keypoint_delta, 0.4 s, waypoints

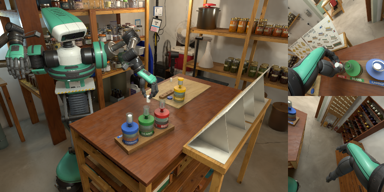R -607 329 921, 0 100 0, 31 0 -95, 96, tips 15 -12 123, 21 106 124, 4 106 125, -13 107 122, -28 104 102. L 23 438 876, -1 100 1, -93 -2 36, 13, tips 15 -33 124, 24 -59 126, 6 -62 125, -11 -43 56, -22 -42 51. Base. Camera 686, 0 45 89, 100 0 0

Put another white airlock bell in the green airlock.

R500500500 L486512481514501495491500503t502489497i499506498m500504498r500500500l501501501 B500500500
